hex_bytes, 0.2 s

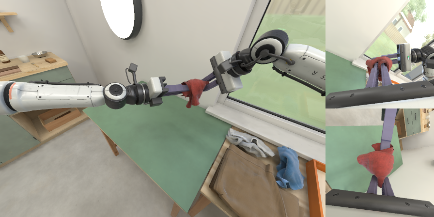R 150 274 436, -40 77 50, -25 -61 75, 12. L 92 243 392, 88 17 44, 40 -77 -50, 10. Base. Head 0 41. Camera 629, 0 66 75, 100 0 0

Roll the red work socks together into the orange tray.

7C87FF8017F37FC7FBEBC800800800800800800EB9800800800800800
